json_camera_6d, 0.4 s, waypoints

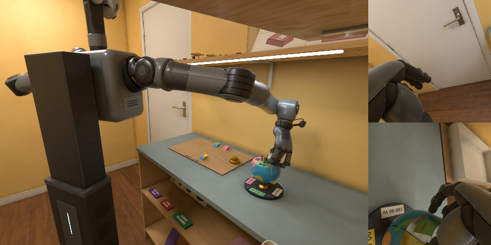R 376 157 759, -28 82 51, -15 48 -86, 36, tips 16 8 124, 27 79 109, 6 44 73, -14 68 121. L -569 -251 1230, 2 97 24, -41 23 -88, 96, tips 17 13 122, 29 -106 123, 6 -107 125, -18 -107 121. Base. Camera 495, -1 -97 -25
{"right": {"position": [0.376, 0.157, 0.759], "rotation": [0.949, 0.314, 0.011, -0.150, 0.484, -0.862], "gripper": 0.036, "thumb": [0.016, 0.008, 0.124], "index": [0.027, 0.079, 0.109], "middle": [0.006, 0.044, 0.073], "ring": [-0.014, 0.068, 0.121]}, "left": {"position": [-0.569, -0.251, 1.230], "rotation": [0.911, 0.080, -0.405, -0.412, 0.231, -0.881], "gripper": 0.096, "thumb": [0.017, 0.013, 0.122], "index": [0.029, -0.106, 0.123], "middle": [0.006, -0.107, 0.125], "ring": [-0.018, -0.107, 0.121]}, "base": [0.000, 0.000, 0.000]}

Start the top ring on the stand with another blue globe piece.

{"right": {"position": [0.375, 0.161, 0.756], "rotation": [0.949, 0.317, 0.011, -0.152, 0.485, -0.861], "gripper": 0.036, "thumb": [0.016, 0.010, 0.124], "index": [0.027, 0.079, 0.109], "middle": [0.006, 0.044, 0.075], "ring": [-0.014, 0.069, 0.121]}, "left": {"position": [-0.567, -0.251, 1.230], "rotation": [0.911, 0.081, -0.405, -0.412, 0.230, -0.881], "gripper": 0.096, "thumb": [0.017, 0.013, 0.122], "index": [0.029, -0.106, 0.123], "middle": [0.006, -0.107, 0.125], "ring": [-0.018, -0.107, 0.121]}, "base": [0.000, 0.000, 0.000]}
